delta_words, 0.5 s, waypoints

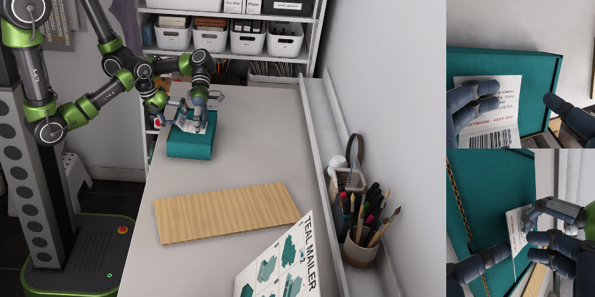R -100 833 1295, 83 56 -7, 56 -83 -5, 17, tips 0 -19 129, 12 15 131, -12 15 131. L -46 844 1256, 0 93 -36, -10 -35 -93, 52, tips 0 36 134, 12 -33 135, -12 -33 135. Base. Camera 923, 3 59 81, 100 -5 0

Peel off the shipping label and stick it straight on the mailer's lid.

R left 4 down 2 away 1 tipaway 0 close 3t500503500i500500500m500500499 L left 3 down 13 away 1 tipnear 1 tipleft 1 open 16t500500500i500485504m500483503 B500500500
